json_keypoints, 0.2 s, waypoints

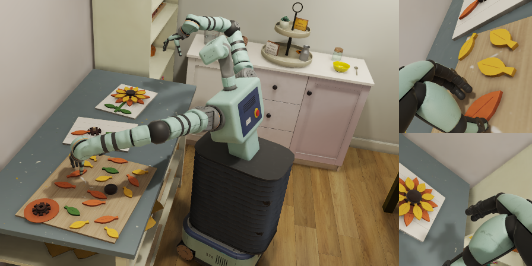R 516 -111 299, 0 0 -100, 100 0 0, 81, tips 13 -10 103, 18 89 104, 3 90 105. L 470 654 38, 1 -1 -100, -92 40 -2, 39, tips 13 -13 105, 18 -65 105, 3 -65 105. Base. Camera -541 1630 1173, 36 -75 -56, -86 -49 10
{"right": {"points": [516.7, -110.8, 419.3, 465.9, -110.8, 299.5, 566.5, -110.7, 299.1], "thumb": [12.7, -10.4, 103.3], "index": [17.8, 89.0, 104.3], "middle": [3.4, 89.6, 105.3]}, "left": {"points": [468.4, 654.1, 157.8, 443.0, 665.5, 37.3, 497.3, 641.6, 38.2], "thumb": [13.1, -13.2, 104.6], "index": [18.2, -64.9, 105.5], "middle": [3.2, -65.4, 105.3]}, "base": [0.0, 0.0, 0.000]}

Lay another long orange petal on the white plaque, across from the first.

{"right": {"points": [516.1, -111.6, 419.4, 465.6, -111.6, 299.5, 566.2, -111.6, 299.3], "thumb": [12.6, -10.3, 103.3]}, "left": {"points": [466.3, 655.8, 149.6, 440.9, 667.1, 29.1, 495.2, 643.3, 30.0], "thumb": [13.0, -13.4, 104.6], "index": [18.1, -65.0, 105.4], "middle": [3.2, -65.4, 105.2]}, "base": [0.6, -0.5, 0.000]}
